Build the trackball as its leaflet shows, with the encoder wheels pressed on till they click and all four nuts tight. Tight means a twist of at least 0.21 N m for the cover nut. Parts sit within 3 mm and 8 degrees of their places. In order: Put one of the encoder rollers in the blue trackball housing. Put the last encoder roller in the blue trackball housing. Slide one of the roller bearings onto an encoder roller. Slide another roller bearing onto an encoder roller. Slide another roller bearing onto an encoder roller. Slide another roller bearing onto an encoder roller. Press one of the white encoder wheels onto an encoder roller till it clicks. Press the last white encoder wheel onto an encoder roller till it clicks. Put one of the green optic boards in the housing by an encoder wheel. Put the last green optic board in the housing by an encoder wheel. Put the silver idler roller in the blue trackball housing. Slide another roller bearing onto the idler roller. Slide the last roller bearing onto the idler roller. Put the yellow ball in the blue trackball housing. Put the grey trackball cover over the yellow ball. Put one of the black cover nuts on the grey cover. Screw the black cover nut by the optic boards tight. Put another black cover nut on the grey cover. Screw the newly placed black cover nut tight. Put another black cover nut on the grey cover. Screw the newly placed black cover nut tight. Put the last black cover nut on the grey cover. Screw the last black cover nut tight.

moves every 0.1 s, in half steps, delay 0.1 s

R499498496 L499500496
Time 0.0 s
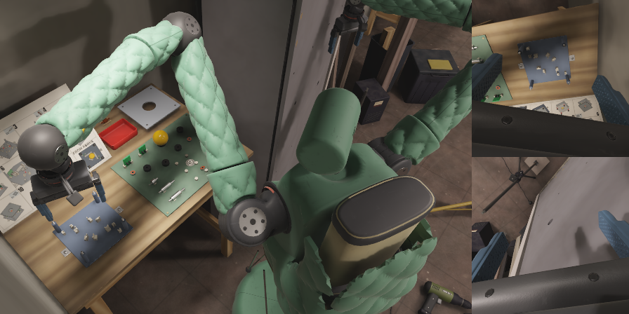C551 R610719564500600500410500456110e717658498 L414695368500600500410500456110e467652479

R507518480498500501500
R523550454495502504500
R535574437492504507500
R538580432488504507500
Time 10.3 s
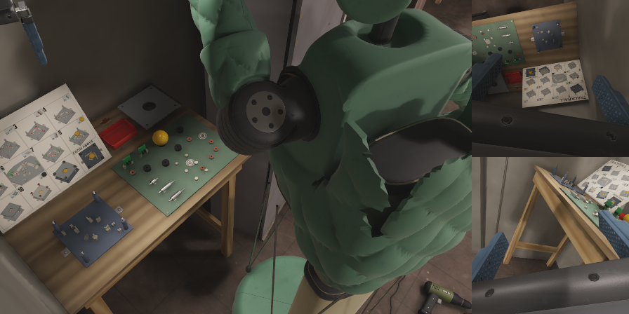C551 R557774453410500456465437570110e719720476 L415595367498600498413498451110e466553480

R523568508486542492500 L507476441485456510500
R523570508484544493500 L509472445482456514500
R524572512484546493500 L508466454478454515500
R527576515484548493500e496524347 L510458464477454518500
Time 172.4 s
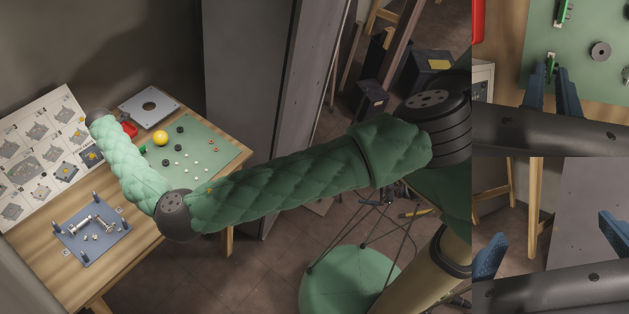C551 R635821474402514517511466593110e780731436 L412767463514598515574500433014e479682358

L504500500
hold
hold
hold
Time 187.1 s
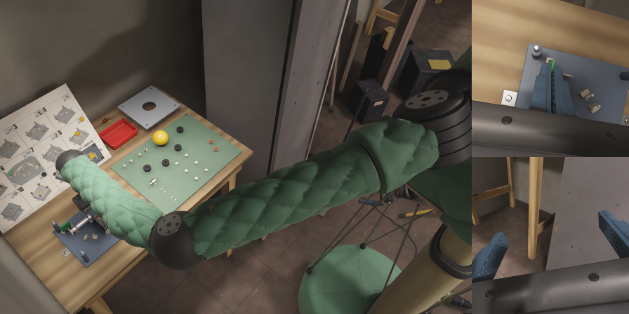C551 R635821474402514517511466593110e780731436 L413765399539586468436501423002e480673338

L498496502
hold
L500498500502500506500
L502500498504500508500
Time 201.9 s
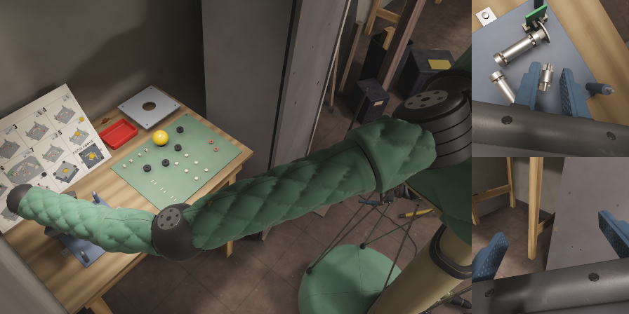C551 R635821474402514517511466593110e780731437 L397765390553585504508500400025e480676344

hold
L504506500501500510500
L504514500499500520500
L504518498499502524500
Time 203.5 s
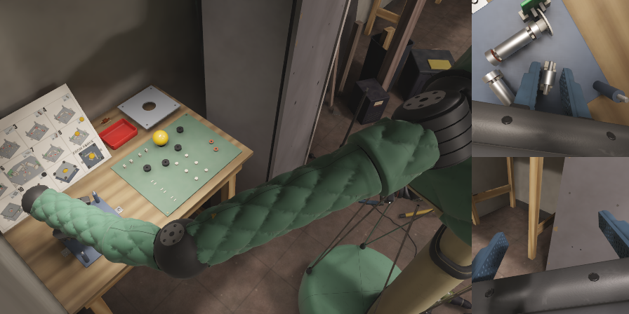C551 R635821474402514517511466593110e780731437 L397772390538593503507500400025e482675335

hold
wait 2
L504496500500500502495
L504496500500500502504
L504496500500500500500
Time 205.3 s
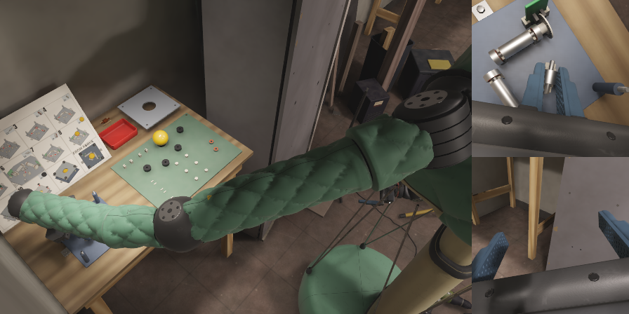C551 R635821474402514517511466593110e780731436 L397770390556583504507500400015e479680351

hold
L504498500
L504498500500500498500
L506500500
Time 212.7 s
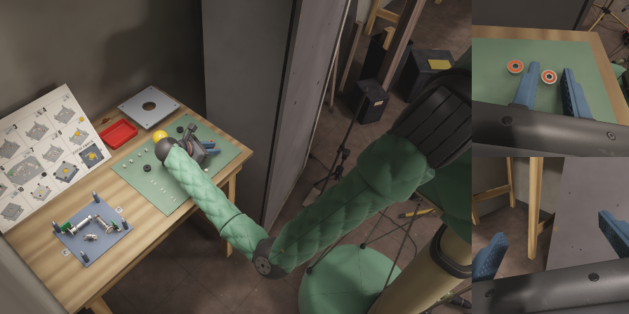C551 R635821474402514517511466593110e780731436 L491775483572550549556500417027e536750363

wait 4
L502498500
hold
hold
L502498502500500502473
hold
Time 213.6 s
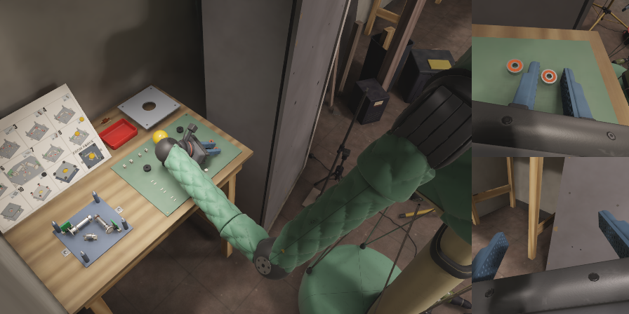C551 R635821474402514517511466593110e780731436 L491775483572550549556500417027e536750364

L502498500
hold
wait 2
L502486500
L502466500
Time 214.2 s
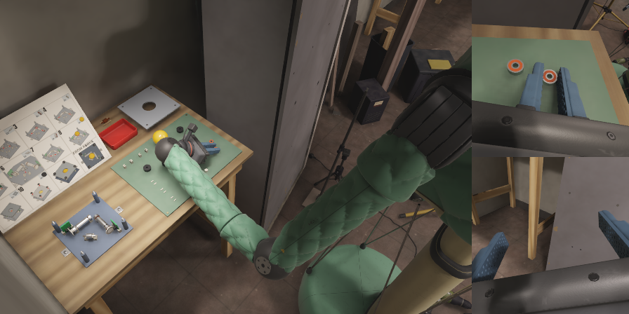C551 R635821474402514517511466593110e780731436 L491774483572550549556500417018e536750363

L489448487498500506500
L464438464497502518500
L443438443496502528500
L428444430496504534500
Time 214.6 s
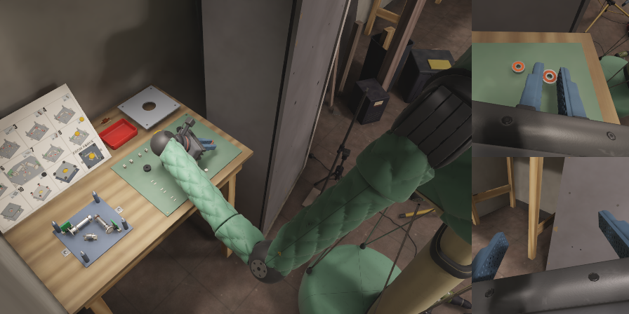C551 R635821474402514516511466593110e780731436 L483763477565560547555505417018e530745357

L425456426494504536500
L423462426494504538500
L421470425492504539500
L419478423490506539500
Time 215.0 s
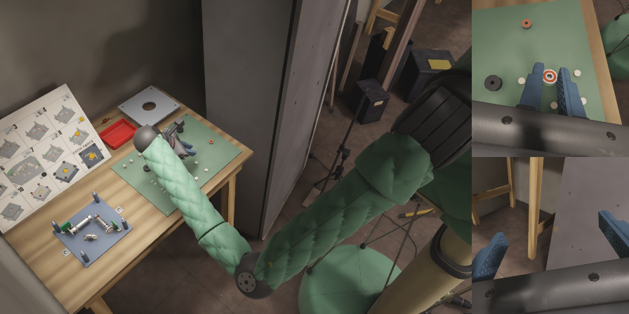C551 R635821474402514517511466593110e780731436 L469756463550575543551515415018e522737346

L415486419490506541500
L415494419490506541500e479454445
L415498417488508541500
L415500417486508541500
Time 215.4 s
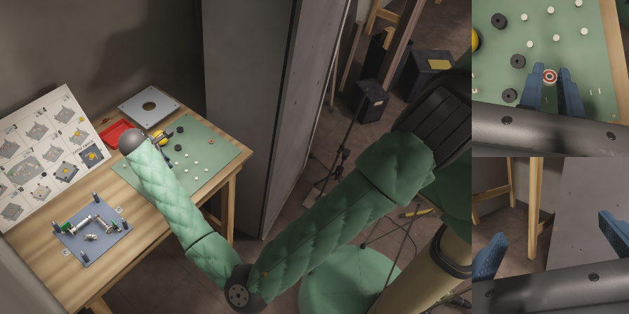C551 R635821474402514517511466593110e780731437 L450754446528589536541522412018e516726334

L413500415484508541500
L413498417484508539500
L415498417484510539500
L415500417482510539500
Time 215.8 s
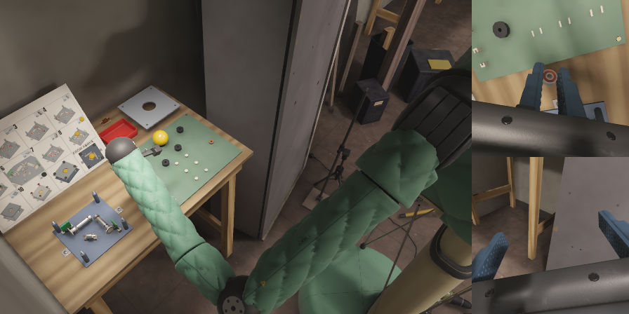C551 R635821474402514517511466593110e780731437 L431755428503597524528523407018e512715322

L415502415482508537500
L415508417480508537500
L413514417478508537500
L417522419478508535500
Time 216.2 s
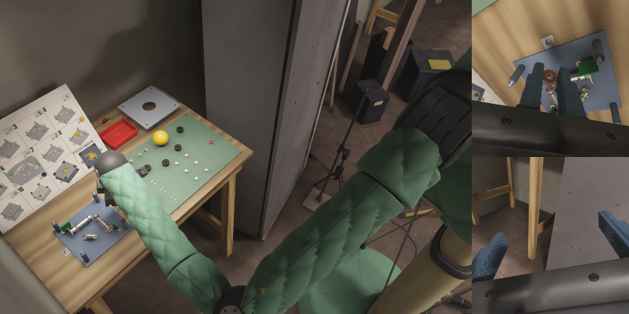C551 R635821474402514517511466593110e780731437 L412757410477597512516516403018e511706313

L430522428482506529500
L442518441485506525500
L455514455487504521500
L464514462489504517500
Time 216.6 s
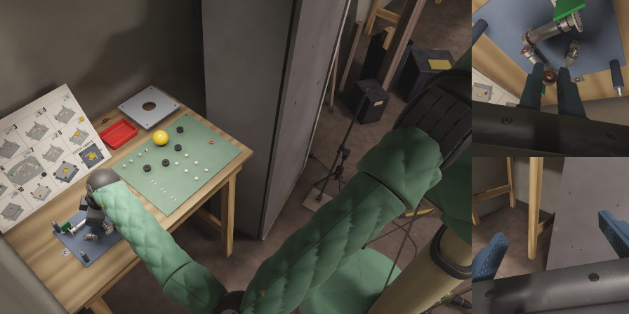C551 R635821474402514517511466593110e780731437 L397762396458591501509506401018e510702309

L470522470491502515500
L479540477493502510500
L489540489
L498518496
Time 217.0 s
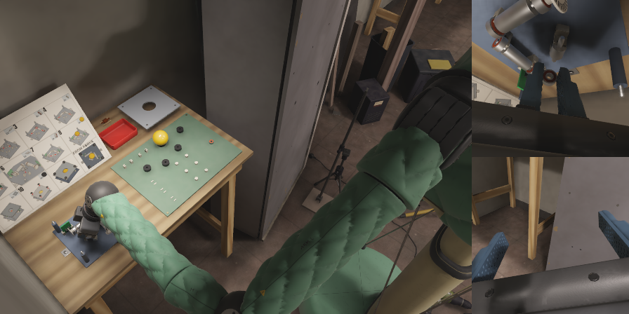C551 R635821474402514517511466593110e780731437 L390770390451587497507500400018e511704309

L502500498500500502500
hold
L504494500
L504498500
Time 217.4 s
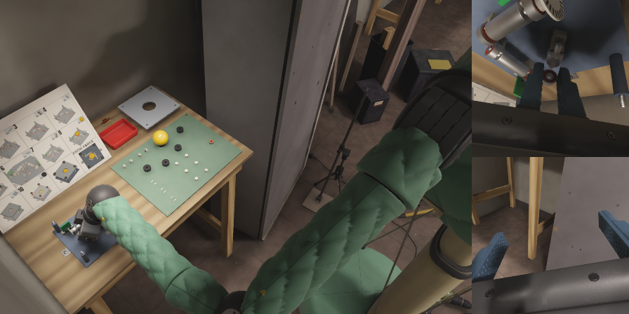C551 R635821474402514517511466593110e780731437 L390770389450586497507500400018e512704309

L504508500
L502512500
L502508500
L506502500
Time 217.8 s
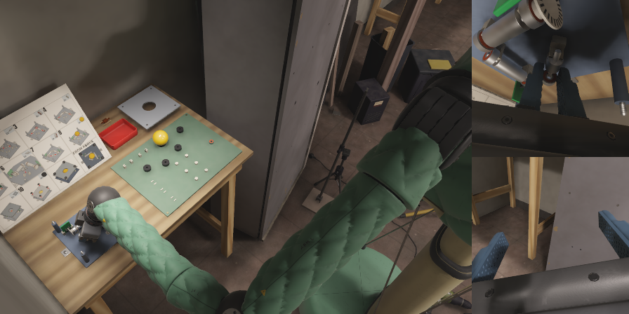C551 R635821474402514517511466593110e780731437 L390773389450587497507500400018e512705310

L510498501
L512494501
L512494499
L510496499500500498500
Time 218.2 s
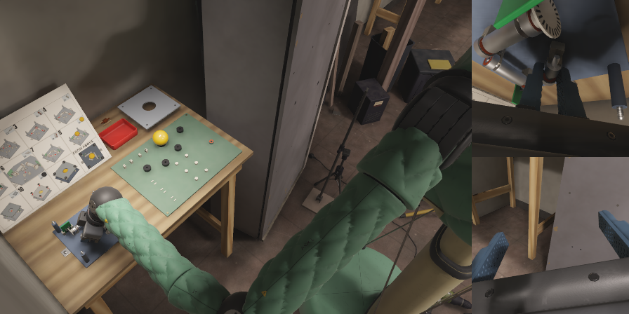C551 R635821474402514517511466593110e780731437 L392773389450587497507500400018e513705309

L512496501
hold
hold
L504496500
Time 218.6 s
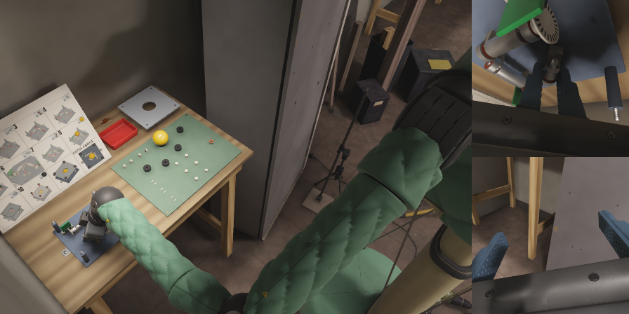C551 R635821474402514517511466593110e780731437 L393773390451587497507500400018e513705309

hold
hold
L504496500500500500510
L504496500500500500505
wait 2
L506488500e496492496
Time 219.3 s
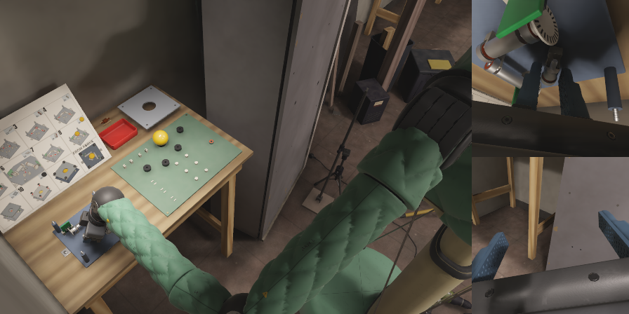C551 R635821474402514517511466593110e780731437 L393773390451587497507500400023e513705308

L512474501
L518460501
L522448501
L533448520508496498504
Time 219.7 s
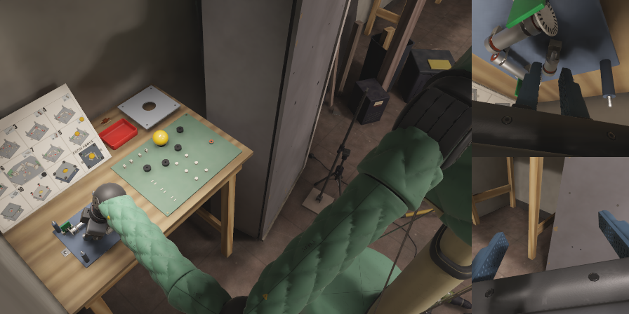C551 R635821474402514517511466593110e780731437 L396766390451587497507500400023e513701305

L551454551523486491500
L569464576535480486500
L571466584539478484500e525542511
L573470584539478484500e527546514
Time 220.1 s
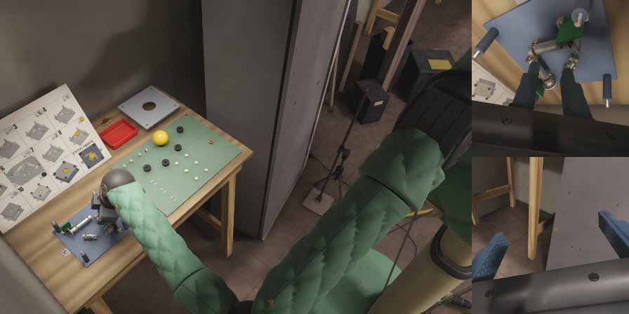C551 R635821474402514517511466593110e780731437 L409759403458590510520520404027e517706305

L573470584539478482500
L575476586539480480500
L575482586537480478500
L577490588537478476500
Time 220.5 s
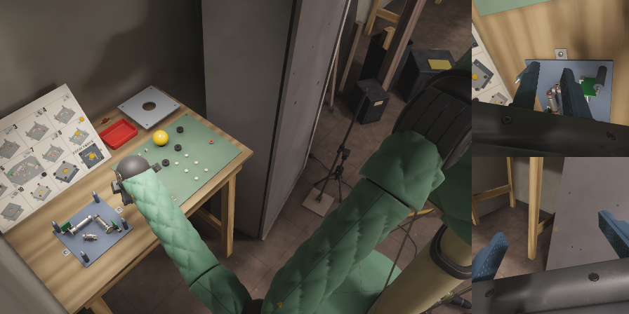C551 R635821474402514517511466593110e780731437 L424754421468590530539541418027e523718311

L575494588536478474500
L575494586534478472500e539564548
L577494586532480470500
L575494584532482468500
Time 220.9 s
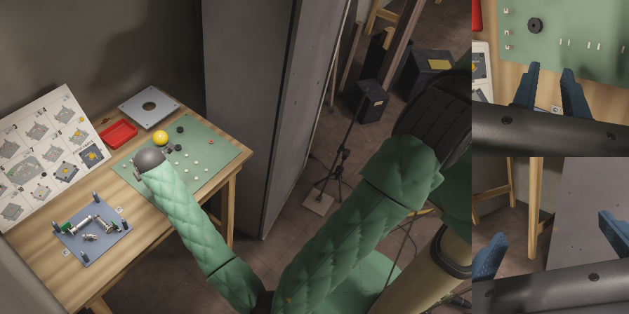C551 R635821474402514517511466593110e780731437 L440753440480585548561549438027e532733321

L575494584530482466500
L579494587530482466500
L575496584528482466500
L577504584528482462500
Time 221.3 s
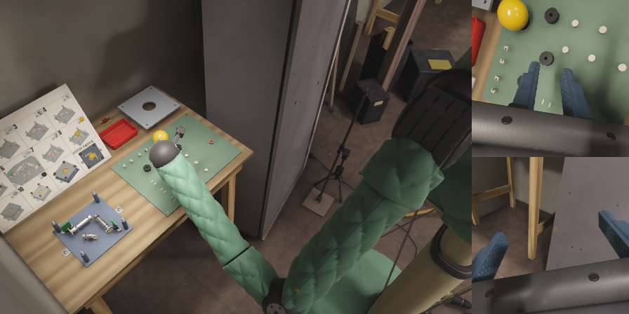C551 R635821474402514517511466593110e780731437 L456753458493576564580542458027e543746335

L575508580524486463500
L575518582524488461500
L573526580522488461500
L571532576520488461500
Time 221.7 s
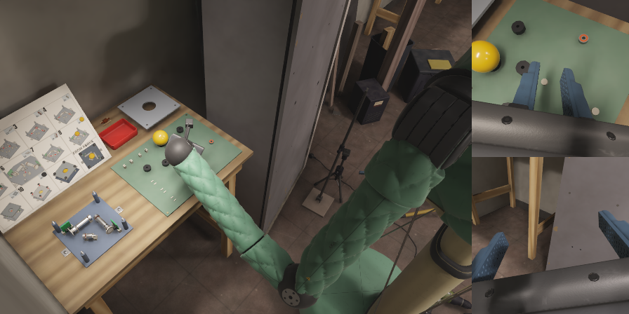C551 R635821474402514517511466593110e780731436 L472757476507564577593523473027e555756350

L571532574520490461500
L562538564516492467500
L545548547513494475500
L526542527507496486500
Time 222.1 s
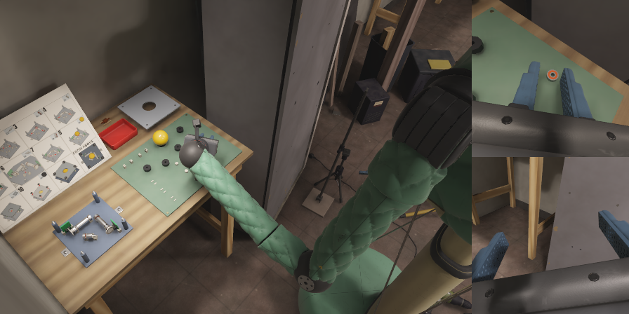C551 R635821474402514517511466593110e780731436 L483765488515553584598504480027e565762359

L513522509
L502502500
hold
hold
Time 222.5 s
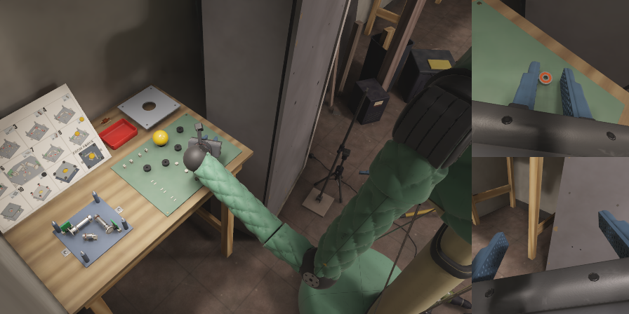C551 R635821474402514517511466593110e780731436 L485769491516550585598500481027e569763363

L502498500
hold
hold
L500498498
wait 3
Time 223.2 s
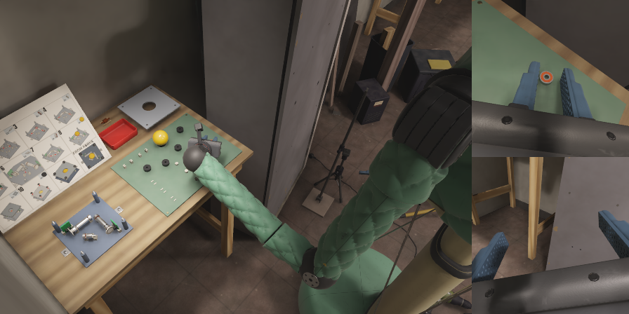C551 R635821474402514517511466593110e780731436 L485770491516550585598500481027e569763363

L502514508
L505530516
L505526512
L502510504
